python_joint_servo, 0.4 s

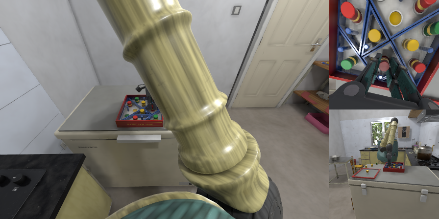R joints 147 -8 -30 119 36 -40 -98, 608 -412 915, 0 0 -100, 73 -69 0, 24. Torso joints 529. Base. Head -43 40. Camera 113 -58 1387, 56 -52 -64, -68 -74 0
arm.servo_j([2.565, -0.139, -0.524, 2.072, 0.622, -0.704, -1.706])
arm.gripper.move(0.024)
torso.move(0.529)
base.move(0.000, 0.000, 0.000)
head.move(-0.742, 0.696)

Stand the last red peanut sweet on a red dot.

arm.servo_j([2.562, -0.136, -0.522, 2.072, 0.624, -0.699, -1.708])
arm.gripper.move(0.039)
